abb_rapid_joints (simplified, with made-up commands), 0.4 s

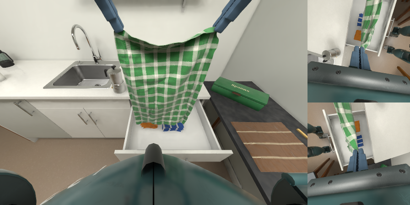R joints 115 45 -65 99 -69 104 -27, 415 -161 1376, 29 30 -91, 95 -1 30, 2. L joints 149 35 -110 97 -46 77 -35, 415 87 1376, 28 -30 -91, -95 0 -30, 2. Torso joints 493. Base. Head 0 46. Camera 110 0 1422, 70 0 -72, 0 -100 0
T_ROB_R: MoveAbsJ [115.4,45.0,-64.5,99.4,-69.1,103.9,-27.3], v10, fine, tool0;
T_ROB_R: g_MoveTo 2.2;
T_ROB_L: MoveAbsJ [149.3,34.6,-110.3,96.9,-46.4,77.5,-34.5], v10, fine, tool0;
T_ROB_L: g_MoveTo 1.6;
Set_torso [492.9];
Set_base [0.0,0.0,0.0];
Set_head [-0.1,45.8];

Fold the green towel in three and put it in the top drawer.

T_ROB_R: MoveAbsJ [115.5,45.0,-64.5,99.5,-69.1,103.8,-27.2], v100, fine, tool0;
T_ROB_R: g_MoveTo 0.0;
T_ROB_L: MoveAbsJ [149.3,34.7,-110.3,97.0,-46.5,77.5,-34.5], v100, fine, tool0;
T_ROB_L: g_MoveTo 1.8;
Set_base [-5.5,-36.0,0.0];
